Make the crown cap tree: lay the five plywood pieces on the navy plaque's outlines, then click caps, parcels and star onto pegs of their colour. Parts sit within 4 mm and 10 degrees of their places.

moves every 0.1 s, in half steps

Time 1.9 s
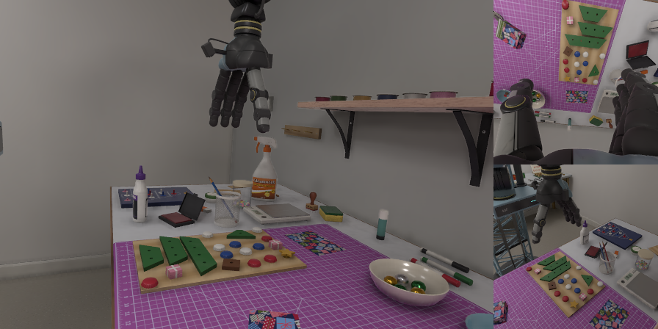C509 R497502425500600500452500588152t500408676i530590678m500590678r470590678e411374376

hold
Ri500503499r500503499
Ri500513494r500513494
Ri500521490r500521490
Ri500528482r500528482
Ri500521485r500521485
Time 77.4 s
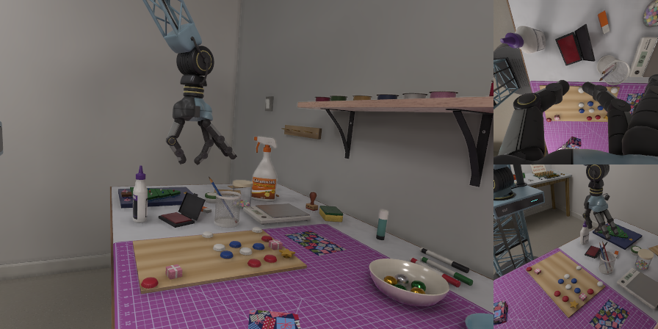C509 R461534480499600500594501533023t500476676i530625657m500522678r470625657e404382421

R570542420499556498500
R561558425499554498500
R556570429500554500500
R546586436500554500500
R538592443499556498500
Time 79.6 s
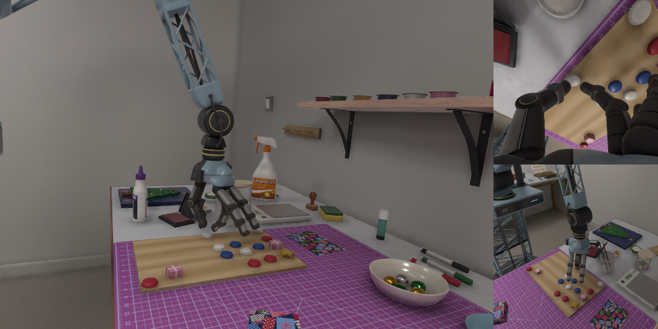C509 R479574455500600500589500455015t500479676i530624657m500517678r470624657e428404432

R498512501t500504499i500499501m500496499r500499501
R500512500t500500501i500500499m500502501r500500499
R499512498m500502501
R500514500i500503497r500503497
R500514500t500499500r500503497
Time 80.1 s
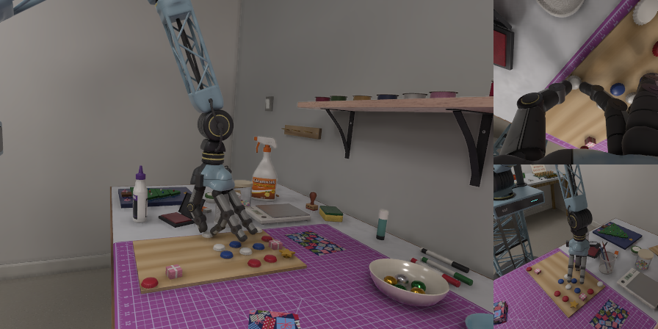C509 R479577455500600500589500455012t500481676i530619662m500517678r470619662e429406433

R500498500i500503497r500503497
Ri500503497r500506494
Ri500503497
hold
Ri500505496
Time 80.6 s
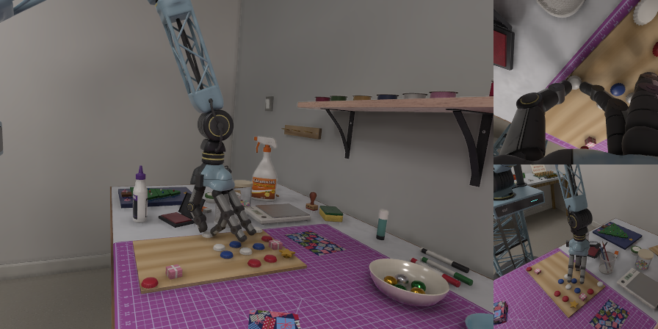C509 R479576455500600500589500455013t500481676i530616665m500517678r470619662e429406433

hold
Rt500501500i500509492m500498500
Rt500504500m500495500
hold
Rt500505500m500495500
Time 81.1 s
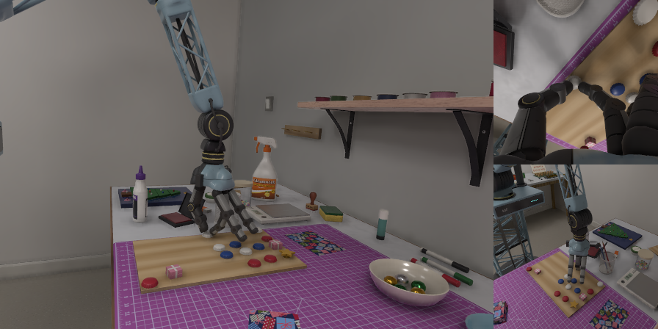C509 R479576455500600500589500455008t500483676i530621660m500515678r470619662e429405433

Rt500505500m500494499
Rt500499500m500494500
Rt500502499i500503497m500496498
Rt500504498i500502499m500492497r500504496
Rt500508497i500497502m500489495r500499500
Rt500509496i500493505m500487494r500496503
Ri500492506r500494504
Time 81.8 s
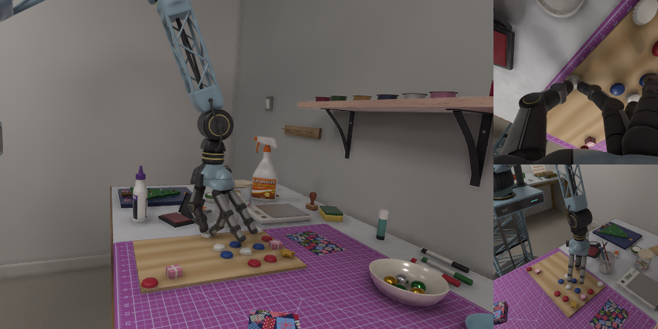C509 R479576455500600500589500455006t500483676i530618662m500513679r470614666e429405433

R500494500i500492506r500496503
R498484501i500492505r500498501
R496470501i500492505
R491460505i500492505r500501499
R486444509i500492505
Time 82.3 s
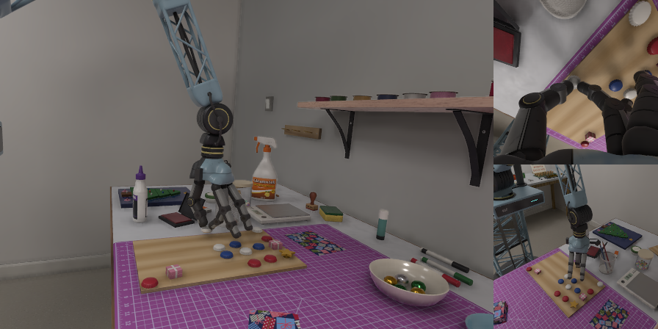C509 R478572455500600500589500455006t500483676i530608669m500513679r470605672e426402431

R477432514i500492505
R466418524500498500500i500492504r500504497
R454412532
R444408542500498500500
R436412549500498500500i500497501
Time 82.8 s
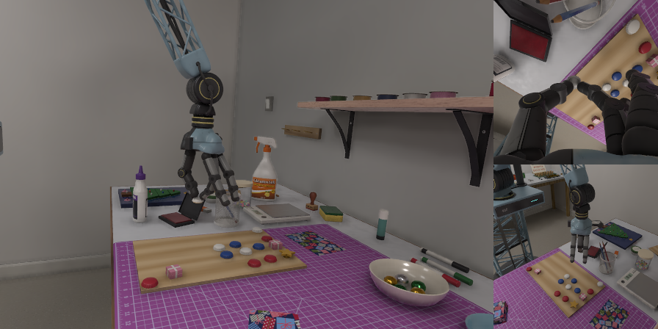C509 R469551462500600500590500456006t500483676i530597676m500513679r470602674e409389428

R429420558500496500500
R423430568
R420442575499496503500
R416454578499496503500
R415470581
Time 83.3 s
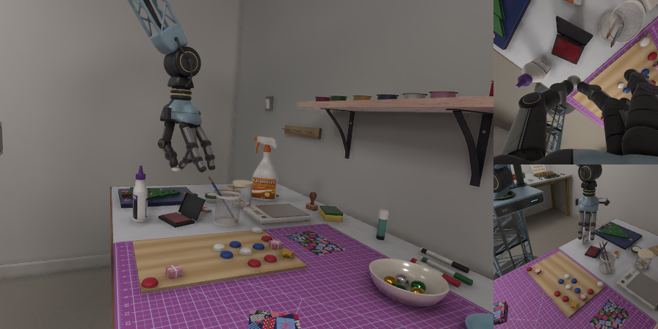C509 R449535478500600500591500459006t500483676i530594676m500513679r470602674e391380426

R414482583500498500500
R413496586500496500500
R414508590
R416518589501496502500
R417528587
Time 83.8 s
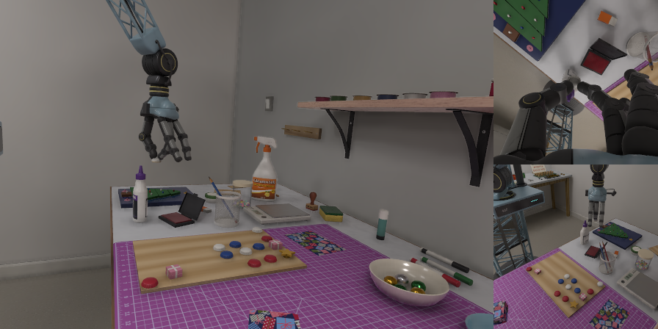C509 R428534500500600500592500461006t500483676i530594676m500513679r470602674e380382434

R420538583501496502500
R422546583
R424554582502496499500
R425560580
R428566576502496499500
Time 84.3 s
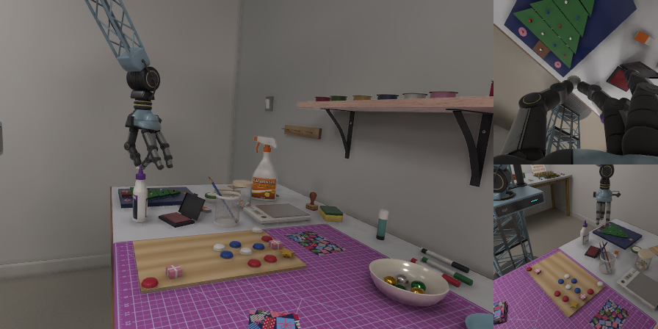C509 R408546520500600500593500464006t500483676i530594676m500513679r470602674e373392450

R434570573
R439572564
R445570556502498499500
R458562544
R467554534
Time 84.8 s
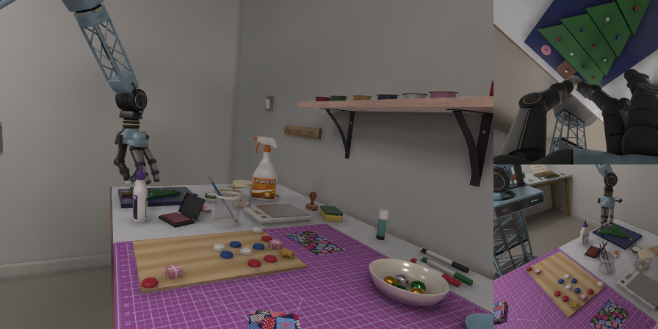C509 R393563536500600499594499466006t500483676i530594676m500513679r470602674e367406465

R481538519
R489522510
R497508503
hold
hold
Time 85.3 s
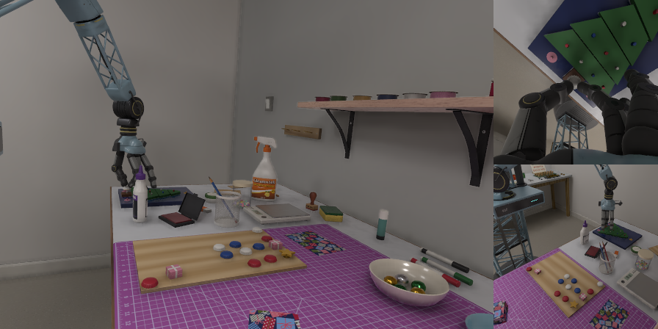C509 R390569539500600500594500466006t500483676i530594676m500513679r470602674e366411469

hold
R499500498
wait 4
R499504498
R501506497
R501510497
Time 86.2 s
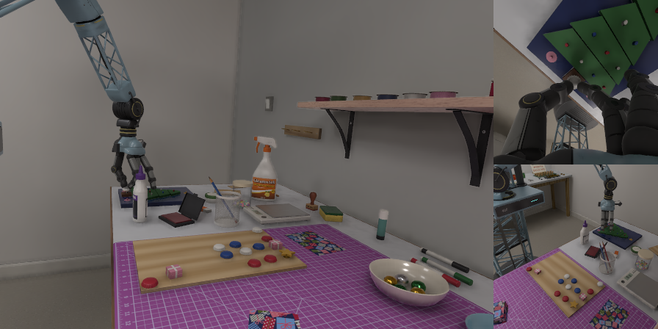C509 R390570539500600500594500466006t500483676i530594676m500513679r470602674e366411469

R501510497
R499510498
R500508500
hold
R500502500
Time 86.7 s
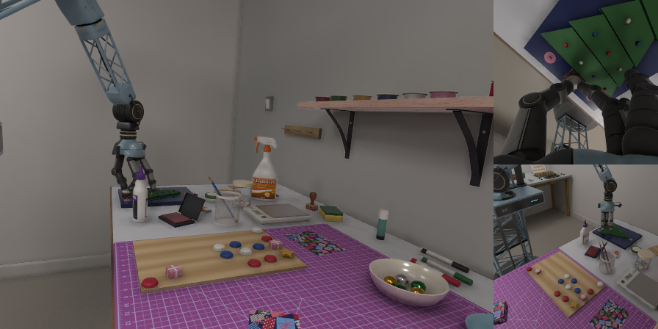C509 R390572539500600500594500466006t500483676i530594676m500513679r470602674e366413470

hold
hold
R500506500t500511496m500483492
R499512498t500512495m500482491
R499518498
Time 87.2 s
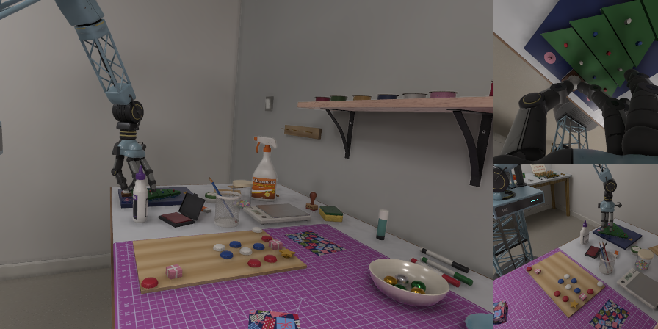C509 R390572539500600501594500466006t500484676i530594676m500513678r470602674e367413470

R499526498
R501534497498498501500
R501538497
R499538498498500501500
hold
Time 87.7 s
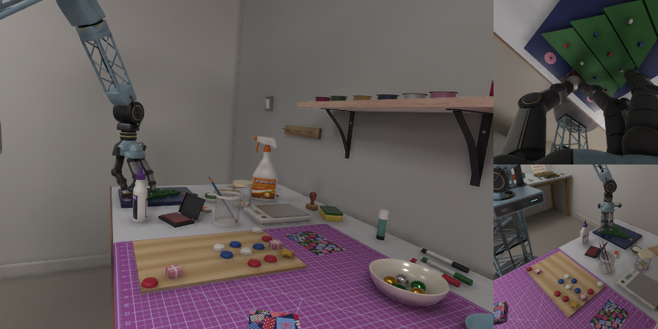C509 R390573539499600501594501466007t500484675i530594676m500514677r470602674e368413471

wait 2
R501526497t500510497i500503499m500482494r500508495
R501516497t500505498i500514493m500491497
R501508497t500499500i500521487m500500501r500516489
R499500498t500496501i500524484m500504501r500519485
R501490497i500518487
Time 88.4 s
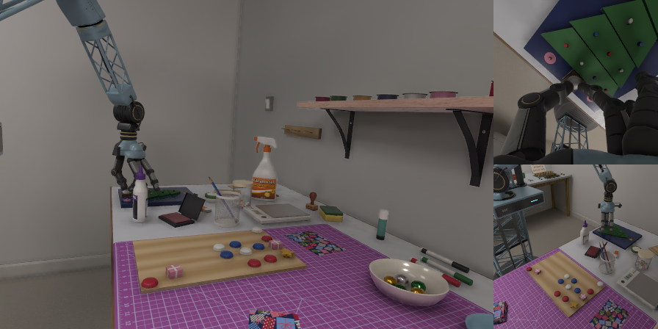C509 R390573539499600500594501466007t500483675i530613666m500514677r470614666e367413470

R503478495t500496501i500512491m500505501
R510462492m500502500r500508493
R517450488t500499500r500505496
R532436481r500505496
R546424472500498500500
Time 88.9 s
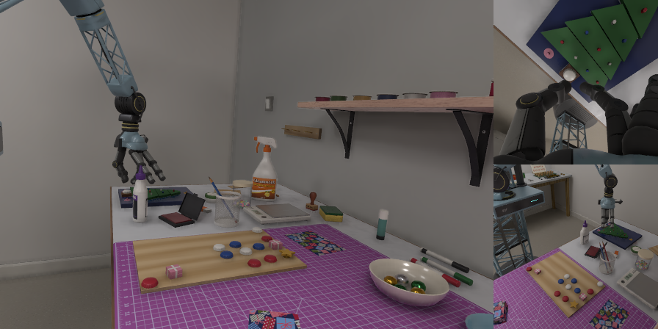C509 R392565537500600500594500466014t500480676i530625657m500518678r470623658e368406465

R559420461
R569422454500496500500
R577426451r500502498
R582432448498496501500
R585440446
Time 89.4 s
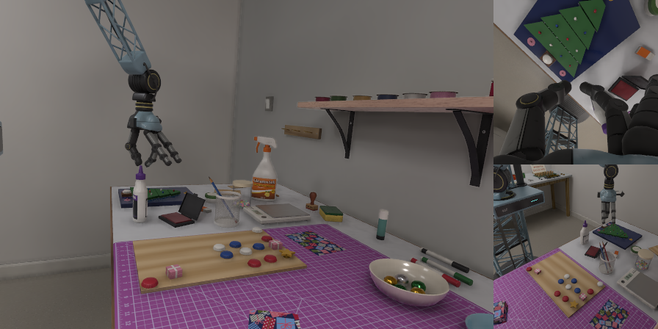C509 R411544525500600501595500469014t500480676i530625657m500518678r470623659e375393451

R588446441498496501500
R590452441
R592458440
R594466439498498501500
R596472439500496500500
